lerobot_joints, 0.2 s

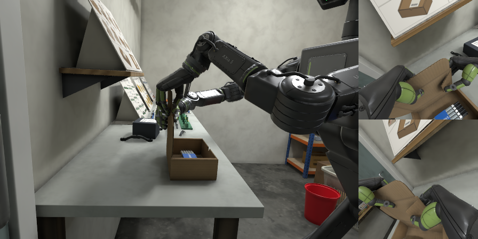R joints 59 47 -71 88 129 -18 16, 577 -81 996, -4 95 -31, 100 4 1, 16, tips 15 22 124, 21 53 126, 4 52 125, -13 51 122, -28 52 109. L joints 72 15 -58 89 43 -87 60, 575 -8 1039, 0 -21 -98, -100 5 0, 0, tips 16 -39 124, 21 -51 124, 5 -50 125, -12 -49 121, -27 -48 109. Torso joints 433. Base. Camera 592 681 1144, -7 -98 -19, -100 6 5
{"right_j1.pos": 58.9, "right_j2.pos": 47.4, "right_j3.pos": -71.2, "right_j4.pos": 88.2, "right_j5.pos": 128.9, "right_j6.pos": -17.6, "right_j7.pos": 16.5, "right_grip.pos": 16, "right_thumb_x.pos": 14.6, "right_thumb_y.pos": 21.8, "right_thumb_z.pos": 124.3, "right_index_x.pos": 20.7, "right_index_y.pos": 52.6, "right_index_z.pos": 125.5, "right_middle_x.pos": 4.1, "right_middle_y.pos": 52.3, "right_middle_z.pos": 125.4, "right_ring_x.pos": -12.5, "right_ring_y.pos": 51.3, "right_ring_z.pos": 122.2, "right_little_x.pos": -27.9, "right_little_y.pos": 52.2, "right_little_z.pos": 109.3, "left_j1.pos": 72.0, "left_j2.pos": 15.1, "left_j3.pos": -57.6, "left_j4.pos": 89.4, "left_j5.pos": 43.0, "left_j6.pos": -87.3, "left_j7.pos": 60.2, "left_grip.pos": 0, "left_thumb_x.pos": 16.0, "left_thumb_y.pos": -39.4, "left_thumb_z.pos": 123.8, "left_index_x.pos": 20.7, "left_index_y.pos": -51.4, "left_index_z.pos": 124.0, "left_middle_x.pos": 4.8, "left_middle_y.pos": -50.3, "left_middle_z.pos": 125.2, "left_ring_x.pos": -12.3, "left_ring_y.pos": -49.0, "left_ring_z.pos": 121.4, "left_little_x.pos": -27.3, "left_little_y.pos": -48.4, "left_little_z.pos": 108.6, "t1.pos": 432.6, "forward.pos": 0.0, "left.pos": 0.0, "turn_left.pos": 0.0}

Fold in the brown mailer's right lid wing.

{"right_j1.pos": 58.9, "right_j2.pos": 47.4, "right_j3.pos": -71.3, "right_j4.pos": 88.1, "right_j5.pos": 128.9, "right_j6.pos": -17.6, "right_j7.pos": 16.6, "right_grip.pos": 0, "right_thumb_x.pos": 17.6, "right_thumb_y.pos": 54.8, "right_thumb_z.pos": 113.3, "right_index_x.pos": 19.7, "right_index_y.pos": 39.6, "right_index_z.pos": 118.5, "right_middle_x.pos": 4.1, "right_middle_y.pos": 46.3, "right_middle_z.pos": 121.4, "right_ring_x.pos": -12.5, "right_ring_y.pos": 49.6, "right_ring_z.pos": 122.0, "right_little_x.pos": -27.8, "right_little_y.pos": 52.4, "right_little_z.pos": 109.2, "left_j1.pos": 71.5, "left_j2.pos": 15.0, "left_j3.pos": -58.1, "left_j4.pos": 89.2, "left_j5.pos": 42.7, "left_j6.pos": -87.3, "left_j7.pos": 60.5, "left_grip.pos": 0, "left_thumb_x.pos": 20.2, "left_thumb_y.pos": -76.1, "left_thumb_z.pos": 103.2, "left_index_x.pos": 19.5, "left_index_y.pos": -34.3, "left_index_z.pos": 115.1, "left_middle_x.pos": 5.0, "left_middle_y.pos": -37.1, "left_middle_z.pos": 117.9, "left_ring_x.pos": -11.7, "left_ring_y.pos": -44.4, "left_ring_z.pos": 119.0, "left_little_x.pos": -26.7, "left_little_y.pos": -47.7, "left_little_z.pos": 108.3, "t1.pos": 432.4, "forward.pos": -0.1, "left.pos": 0.1, "turn_left.pos": 0.0}
